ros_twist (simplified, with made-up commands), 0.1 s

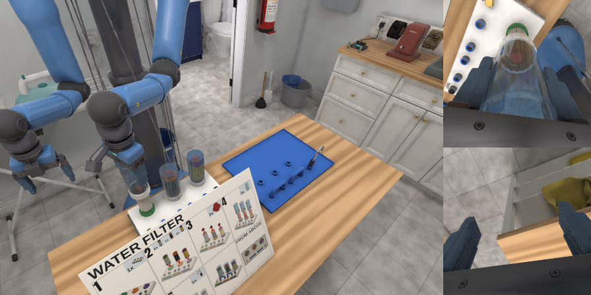R 352 -344 148, 0 0 -100, 0 100 0, 94. L 501 -118 217, -1 0 -100, -87 -50 0, 57. Base. Camera 973 -104 727, -63 35 -70, 47 88 2

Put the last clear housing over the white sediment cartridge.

right_twist: {linear: {x: 0.000, y: 0.000, z: 0.000}, angular: {x: 0.00, y: 0.00, z: 0.00}}
right_gripper: {position: 0.094}
left_twist: {linear: {x: 0.004, y: -0.001, z: -0.103}, angular: {x: 0.00, y: 0.00, z: 0.00}}
left_gripper: {position: 0.052}
cmd_vel: {linear: {x: 0.000, y: 0.000}, angular: {z: 0.00}}
